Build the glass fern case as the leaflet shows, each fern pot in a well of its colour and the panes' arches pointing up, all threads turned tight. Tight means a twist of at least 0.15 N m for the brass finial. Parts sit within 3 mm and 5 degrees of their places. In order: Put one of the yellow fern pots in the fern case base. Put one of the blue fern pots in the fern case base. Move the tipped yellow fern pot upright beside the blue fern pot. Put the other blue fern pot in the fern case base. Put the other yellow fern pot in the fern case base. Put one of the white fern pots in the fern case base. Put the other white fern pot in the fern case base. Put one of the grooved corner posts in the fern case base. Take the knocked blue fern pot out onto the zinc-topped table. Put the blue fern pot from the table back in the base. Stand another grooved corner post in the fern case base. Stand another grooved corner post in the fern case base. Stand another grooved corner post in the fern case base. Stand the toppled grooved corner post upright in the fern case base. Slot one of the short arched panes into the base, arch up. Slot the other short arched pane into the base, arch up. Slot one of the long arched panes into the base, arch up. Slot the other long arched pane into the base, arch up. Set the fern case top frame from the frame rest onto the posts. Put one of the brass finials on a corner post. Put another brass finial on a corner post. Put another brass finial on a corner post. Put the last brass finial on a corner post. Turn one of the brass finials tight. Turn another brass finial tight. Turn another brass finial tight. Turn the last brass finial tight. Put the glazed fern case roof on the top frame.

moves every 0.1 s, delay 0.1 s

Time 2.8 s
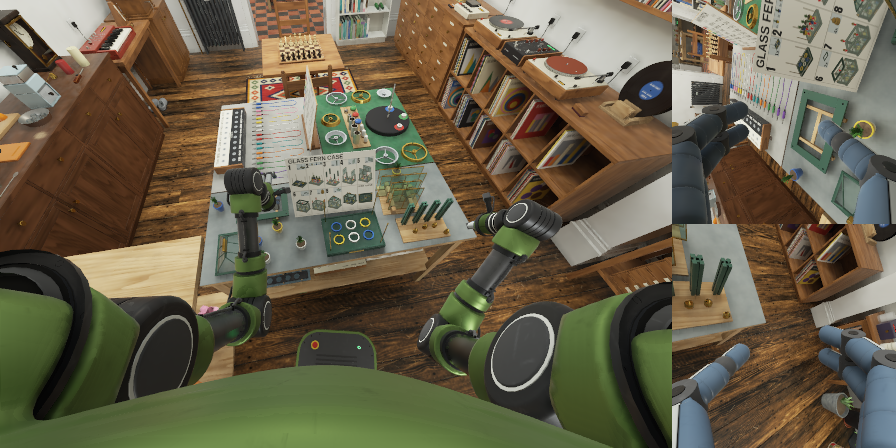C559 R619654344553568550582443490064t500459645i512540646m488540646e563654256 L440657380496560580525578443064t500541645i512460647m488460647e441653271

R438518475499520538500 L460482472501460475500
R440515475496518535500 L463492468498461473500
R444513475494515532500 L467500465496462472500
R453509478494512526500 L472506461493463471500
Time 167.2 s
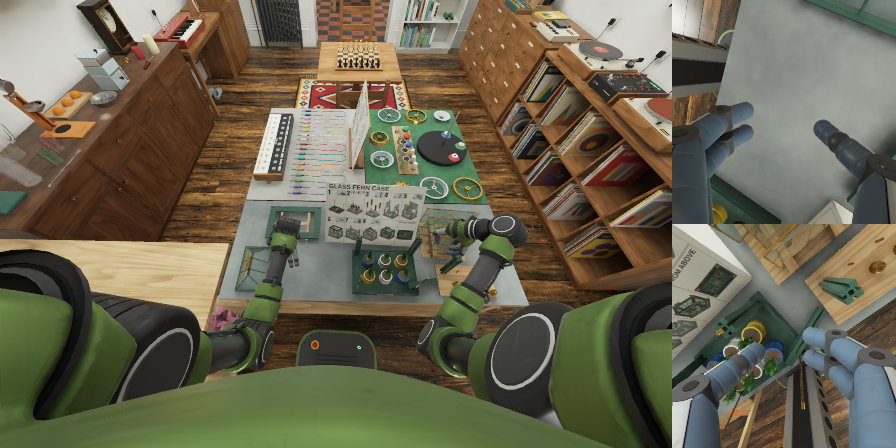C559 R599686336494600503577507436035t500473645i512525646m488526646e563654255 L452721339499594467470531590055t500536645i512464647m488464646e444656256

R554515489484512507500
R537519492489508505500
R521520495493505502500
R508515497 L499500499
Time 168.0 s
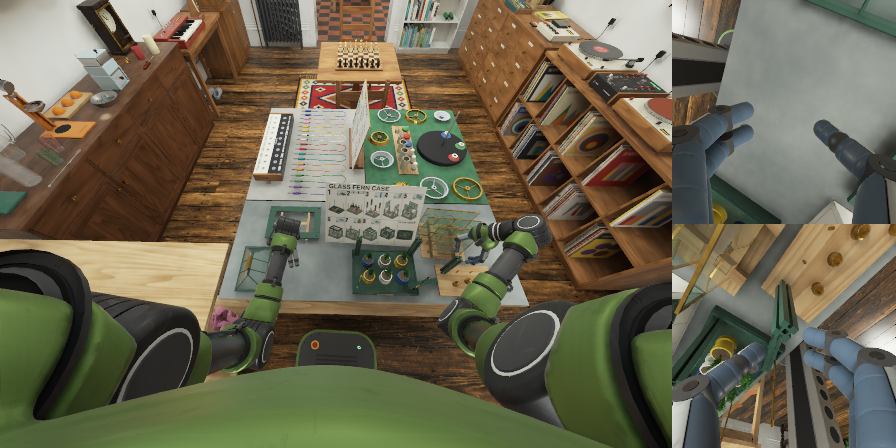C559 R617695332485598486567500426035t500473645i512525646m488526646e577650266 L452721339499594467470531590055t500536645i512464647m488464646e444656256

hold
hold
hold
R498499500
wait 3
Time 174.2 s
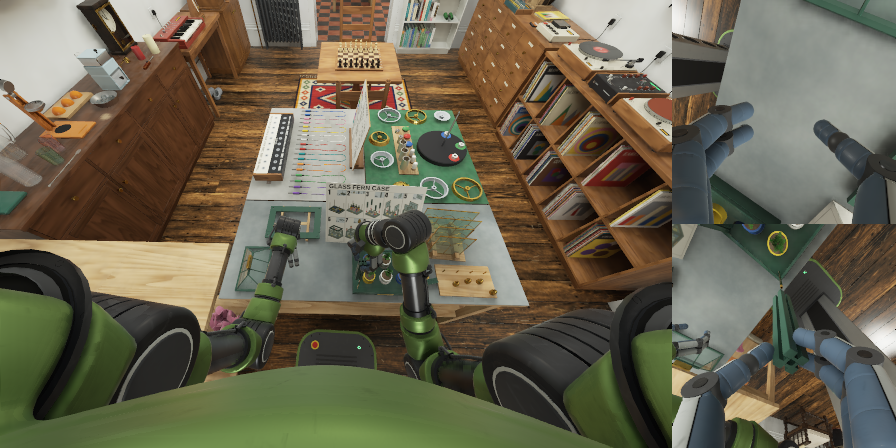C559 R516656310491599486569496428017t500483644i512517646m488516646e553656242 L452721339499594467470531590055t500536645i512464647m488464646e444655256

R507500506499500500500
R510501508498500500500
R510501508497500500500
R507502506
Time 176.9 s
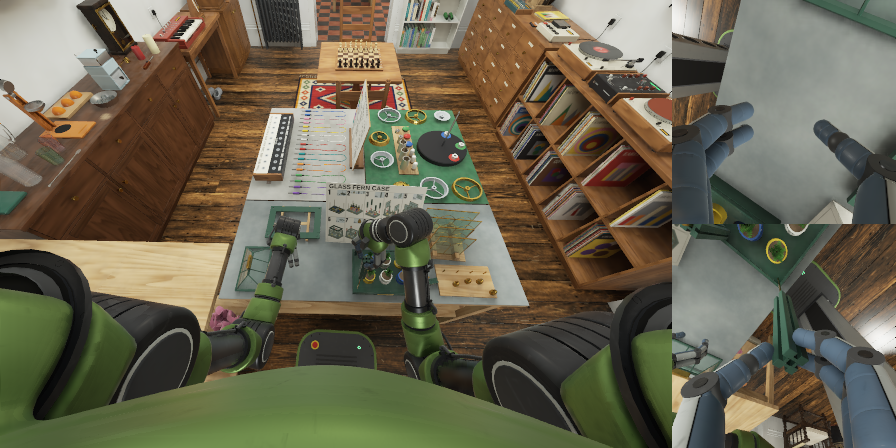C559 R520662313491598483569494428016t500483644i512516646m488516646e554656241 L452721339499594467470531590055t500536645i512464647m488464646e444655256

R501562498
R501566498
R500565498
R500560499
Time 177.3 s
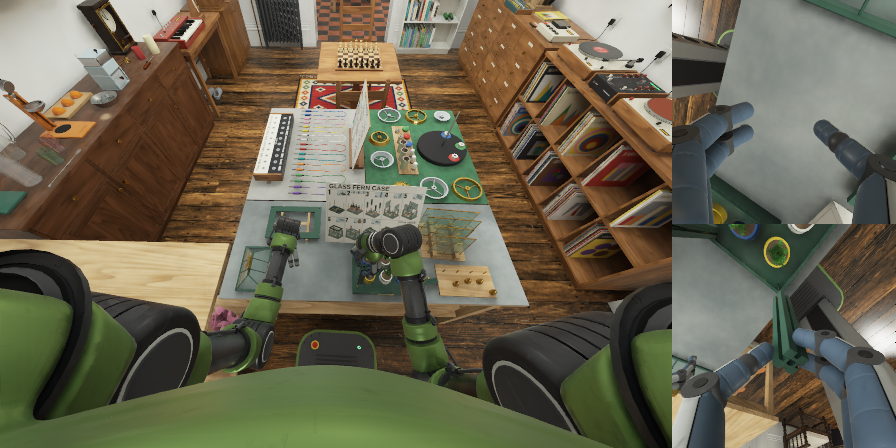C559 R520678314491598483569494428016t500483644i512516646m488516646e556655232 L452721339499594467470531590055t500536645i512464647m488464646e444655256

R500548499
R501536499
R501524499
R501516500
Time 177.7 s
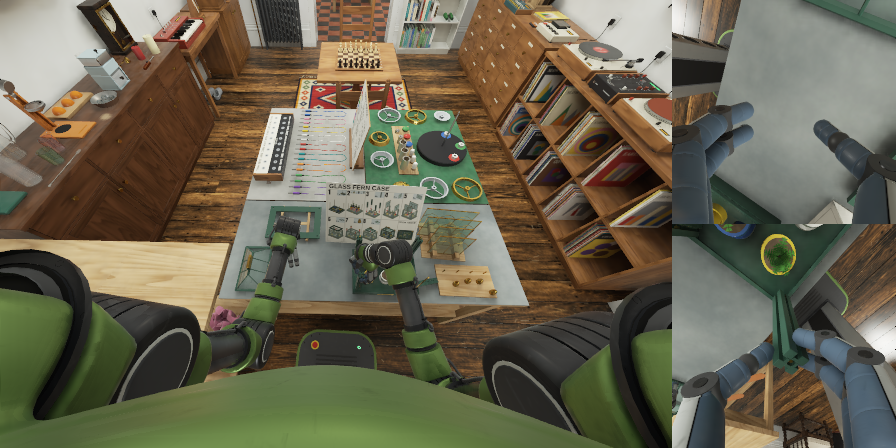C559 R520699313491598483569494428016t500483644i512516646m488517646e557655227 L452721339499594467470531590055t500536645i512464647m488464646e444655256

R501509500
hold
hold
hold
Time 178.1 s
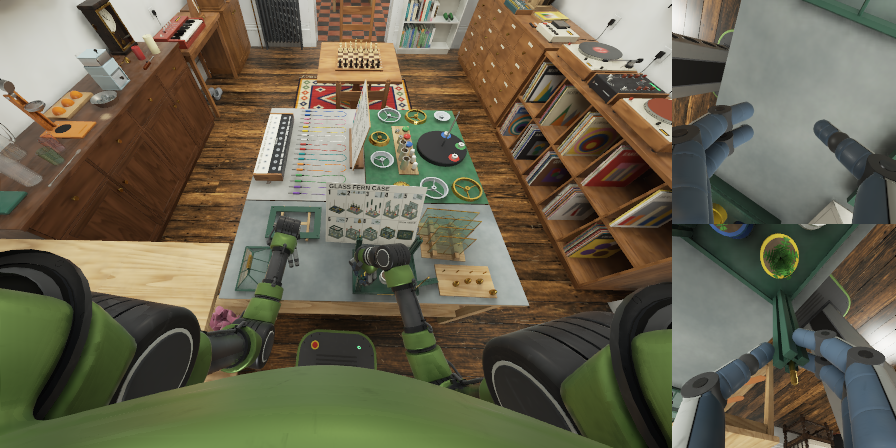C559 R520703314491598483569494428016t500483644i512516646m488517646e557655227 L452721339499594467470531590055t500536645i512464647m488464646e445656257

hold
Rt500505499i500494498m500494498 L501490502501500499500
Rt500499500i500499500m500499500 L502479506503499499500
Rt500498500i500501500m500501500 L502463510506499498500
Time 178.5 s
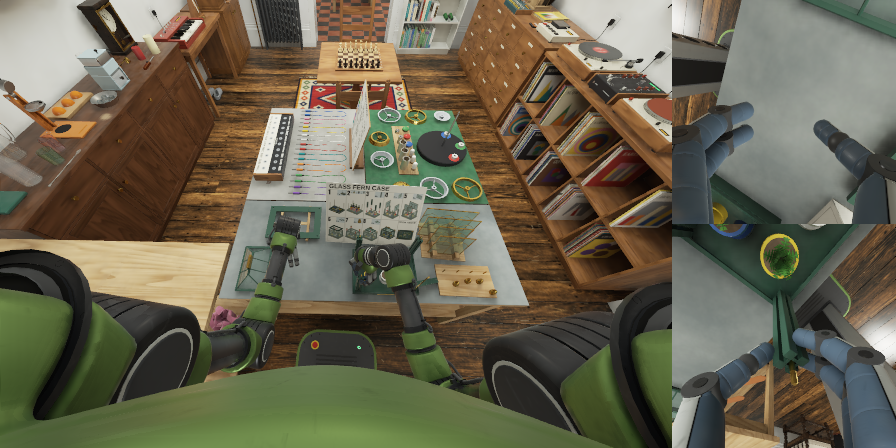C559 R520703314491598483569494428017t500483644i512516646m488517646e557655227 L452720340499595467470531590055t500536645i512464647m488464646e445655257

Rt500497500i500503500m500503500 L503453513508498498500
R500500499t500497500i500504500m500504500 L503444516509498498500
R500498499t500495500i500507500m500506500 L504439518509497498500
R500491499t500495501m500506500 L504435518510497497500
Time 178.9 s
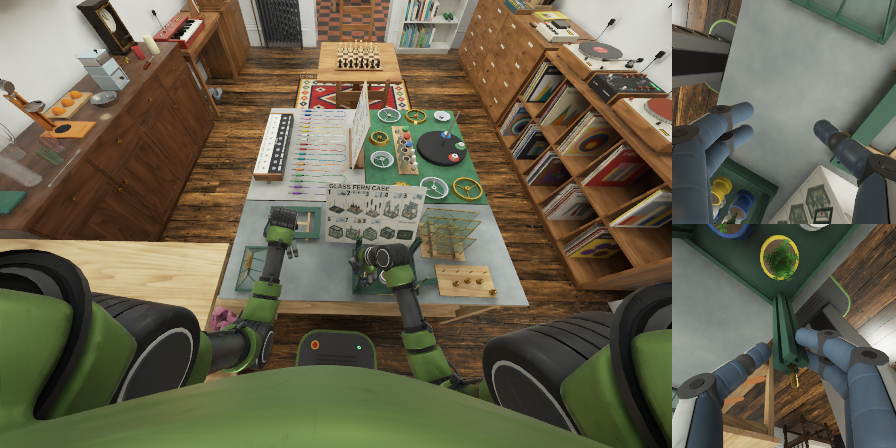C559 R520703314491598483569494428024t500479644i512520646m488521646e557655226 L453704344502597476469523592055t500536645i512464647m488464646e444656256

R501483499t500496501i500505501 L504435518510498497500
R506474500500502502500t500497501m500502500 L504435518510498497500
R514468501499505505500 L504435518510498497500
R530468504498510510500 L504435518510497497500
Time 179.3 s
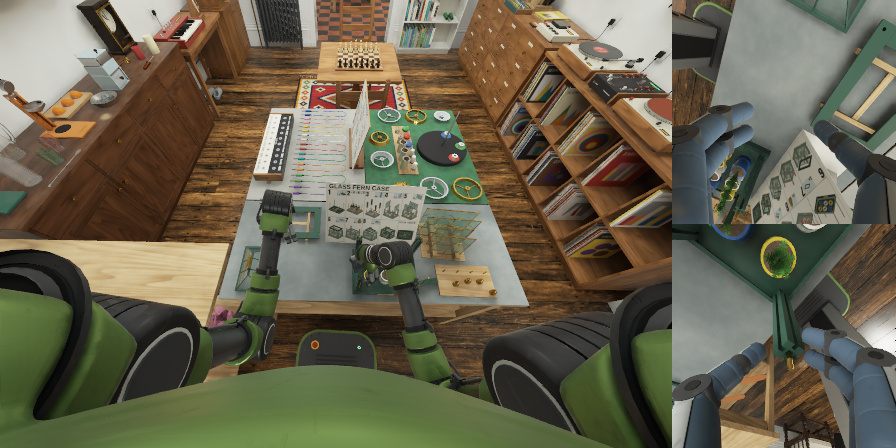C559 R521698314490598484569495427034t500474645i512525647m488526646e557655227 L454683351506599488467513593055t500536645i512464647m488464646e445655260

R545471506497514514500 L504435518510497497500
R556477508497517517500 L504435518510497497500
R561480509497519519500 L504436518510498497500
R563483510497520520500 L504439517509498498500
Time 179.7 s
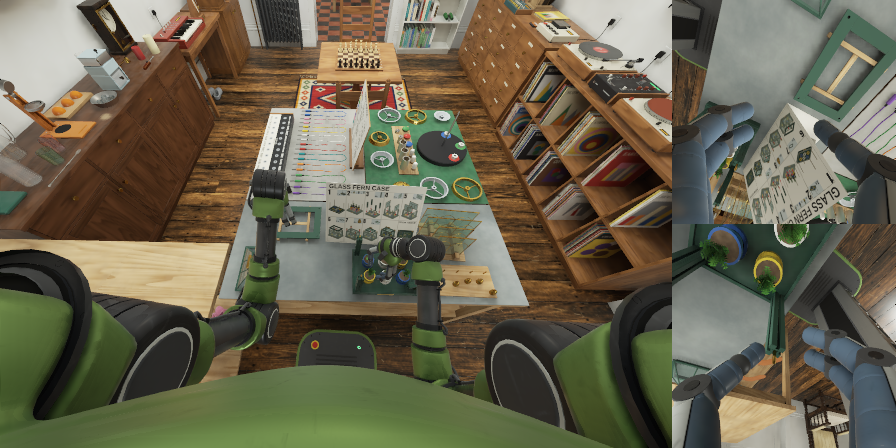C559 R535688316471594484556503417035t500474645i512525647m488526646e552655226 L455661358510600500464503593055t500536645i512464647m488464646e446653269

R563484510497520520500 L504444516509498498500
R560487509497519518500 L503454513507498498500
R554488508497517516500 L502464509506499498500
R544491505497514513500 L501478505
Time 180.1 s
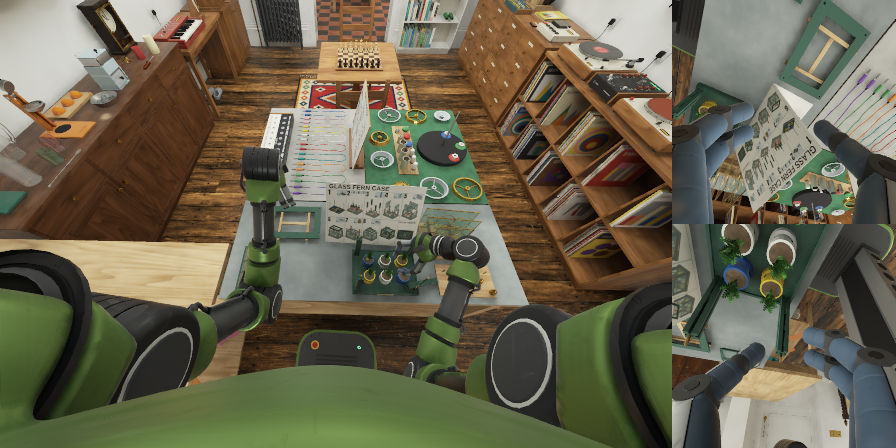C559 R554683320448585490534511407035t500474645i512525647m488526646e549655233 L457643363512599510462495592055t500536645i512464647m488464646e448650279

R533493504498510510500
R520496501499506506500
hold
R502499499
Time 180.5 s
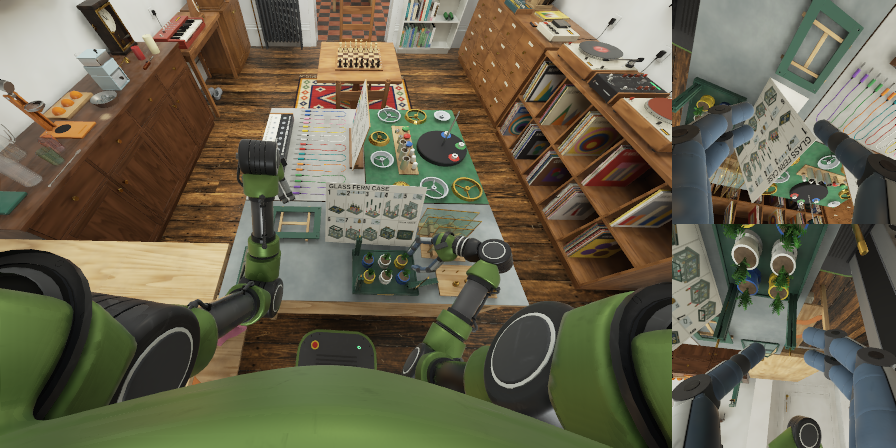C559 R565681321437578495522512403035t500474645i512525647m488526646e551656240 L457639364513598512462494592055t500536645i512464647m488464646e448649283

hold
hold
hold
B500499500
B500492500
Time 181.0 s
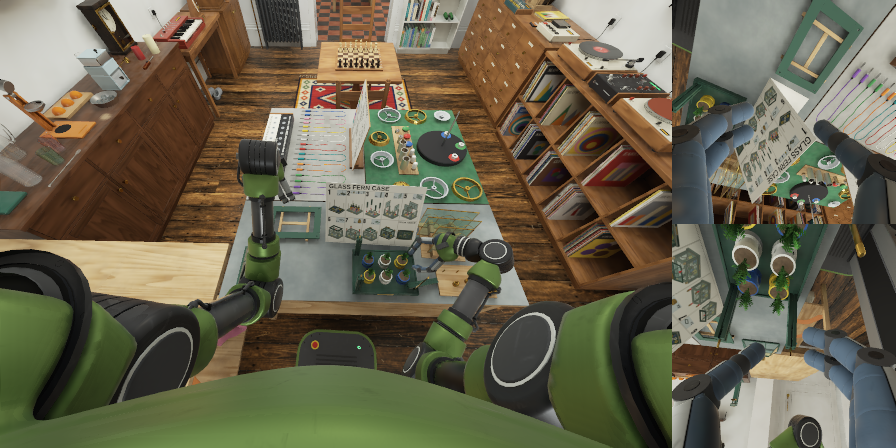C559 R565681321437578495522512403035t500474645i512525647m488526646e552656240 L457640365513598512462494592055t500536645i512464647m488464646e448649283

B500479500
B499464500
B499453500
B499446500
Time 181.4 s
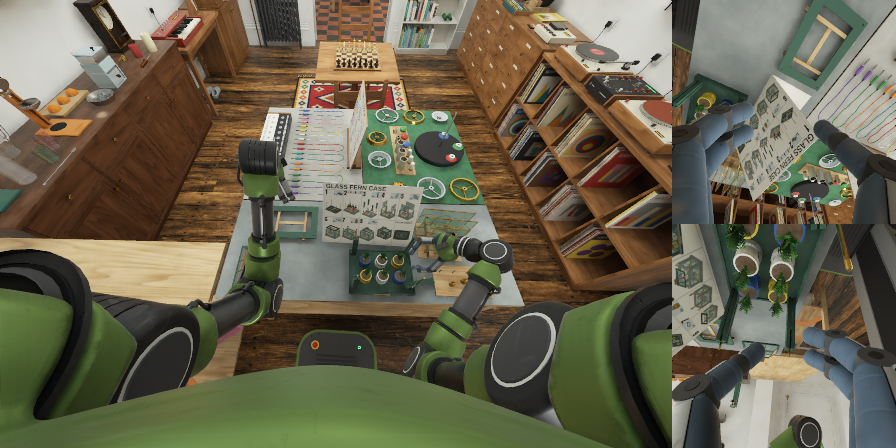C559 R567680321438578495522511403035t500474645i512525647m488526646e556656240 L458640364514598512462494592055t500536645i512464647m488464646e452649283

B500445500
B499450500
B499461500
B500474500
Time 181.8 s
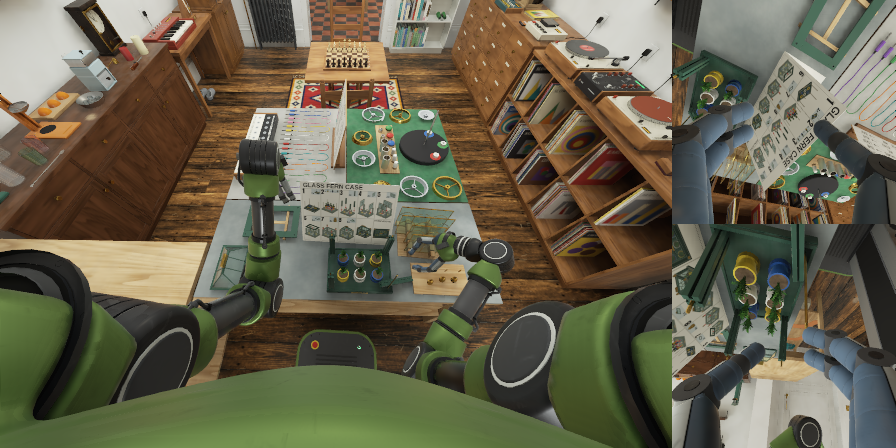C559 R564681322437577495522512403035t500474645i512525647m488526646e549656240 L456639365512599512462493592055t500536645i512464647m488464646e445649283

hold
hold
hold
hold
